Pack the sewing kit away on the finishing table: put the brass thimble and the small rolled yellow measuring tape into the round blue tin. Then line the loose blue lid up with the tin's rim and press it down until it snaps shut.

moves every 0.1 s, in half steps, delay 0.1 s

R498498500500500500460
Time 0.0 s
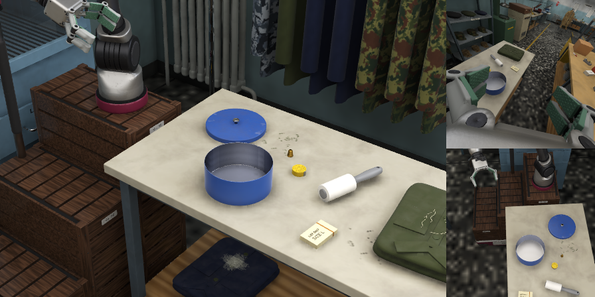C534 R428673628582550471465503406112

R513510507500500500460
R535528516500498502460
R559548528502496502500
R574562533501496504500
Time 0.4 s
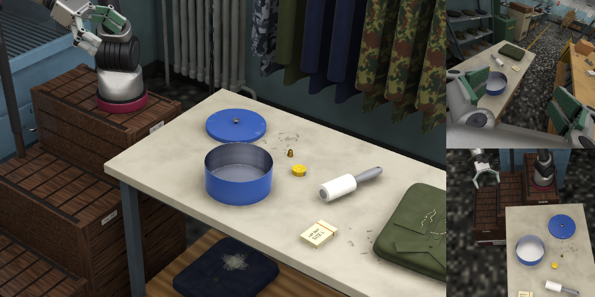C534 R433677630581551472466503406112

R582568537503496507460
R583570539503494507460
R583570539503494507471
R583570539503494507500
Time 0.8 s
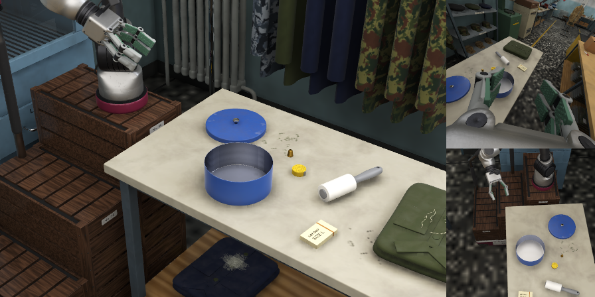C534 R450691637581554475469503405072

R585568540502494509500
R585568540500492508500
R585570540500492508500
R583570539502492509500
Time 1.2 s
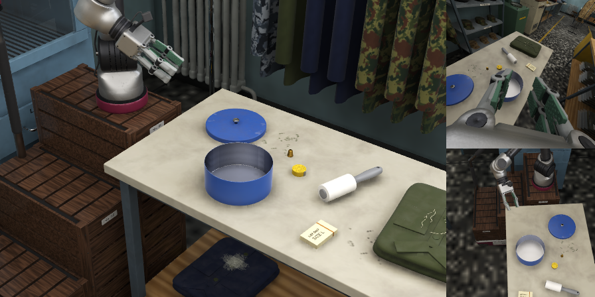C534 R468706645579558479473502404043

R584570537502492509500
R584570537503492507500
R584570537503492507500
R585568540502492509500
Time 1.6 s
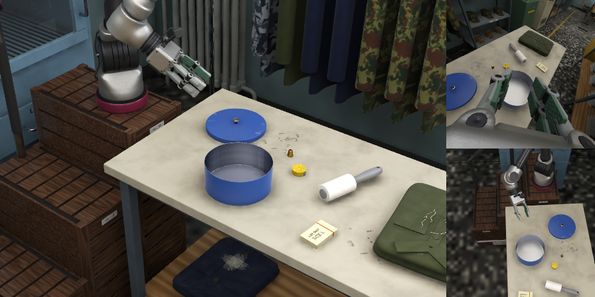C534 R485721653576563485479502402043

R586568538500492508500
R586570538500494508500
R584570537501494506500
R585570540501492506500
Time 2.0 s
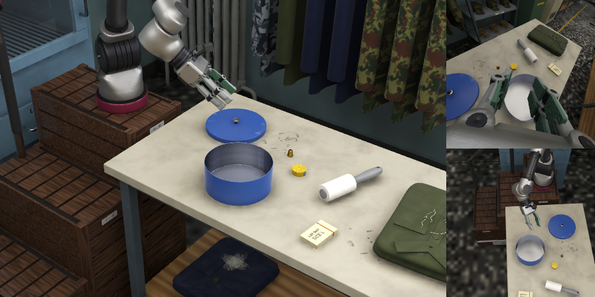C534 R503735661572568488483501401043

R586568538501492506500
R586568538500494508500
R586568538501494506500
R588570538501494506500
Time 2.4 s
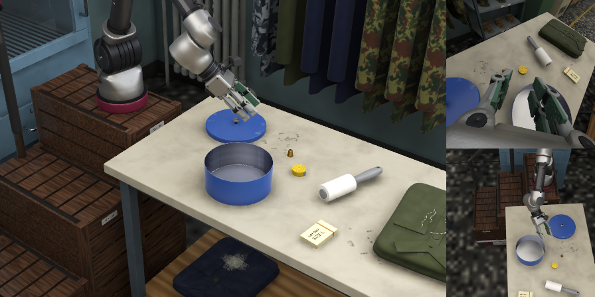C534 R520750669569572492489500401043

R586570536501494506500
R586570538501494506500
R583574533499494504500
R579580530499494504500
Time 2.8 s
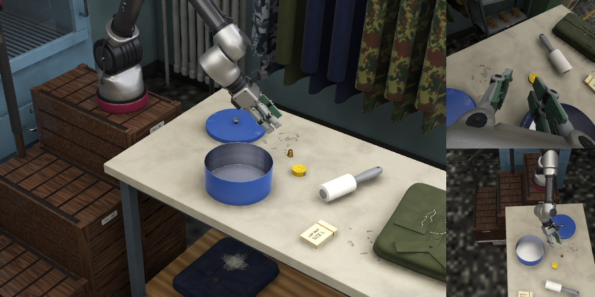C534 R538765676566575495493500400043

R565578521
R545568510
R524544501
R509518498500500500500
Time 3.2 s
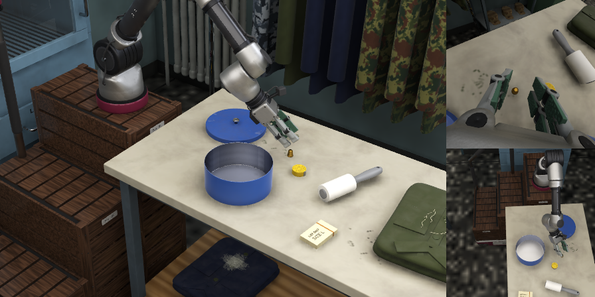C534 R550780680564577496495500400043

hold
R498496500
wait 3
R496494499
hold
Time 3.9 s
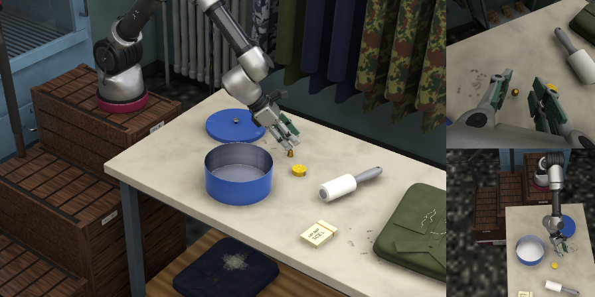C534 R551781680564577497495499400043

R496494499
hold
hold
R500510500
R502526502
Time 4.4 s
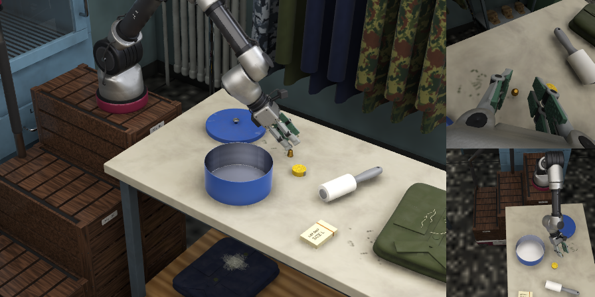C534 R551781680564577497495500400043

R504532501
R506526501
R506520499
R504518499
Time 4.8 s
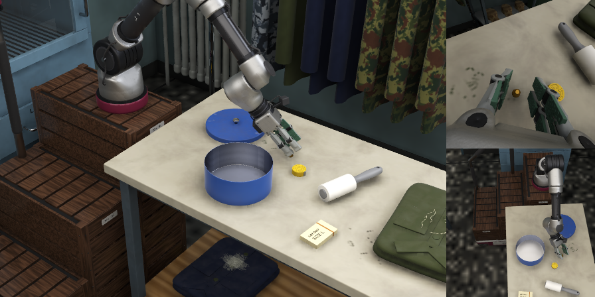C534 R552788681564577497495500400043

R500508498
R498502500
hold
R498496500500500498460
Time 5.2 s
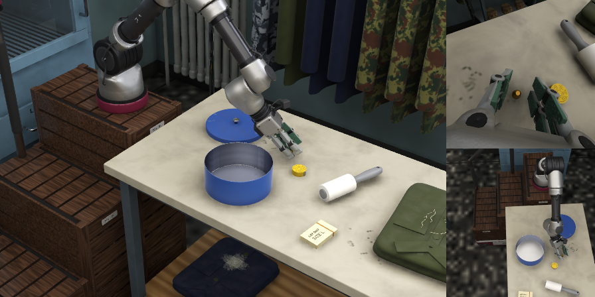C534 R553790680564577497495500400043

R498496500500500498460
R496496499500500500460
hold
R498496500500500500461
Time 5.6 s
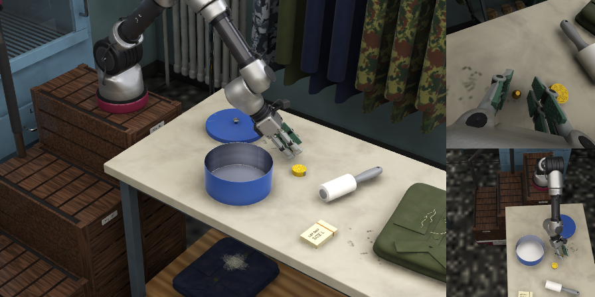C534 R553790680564576497495500400031

hold
hold
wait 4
R496472501
R496444499500502500500
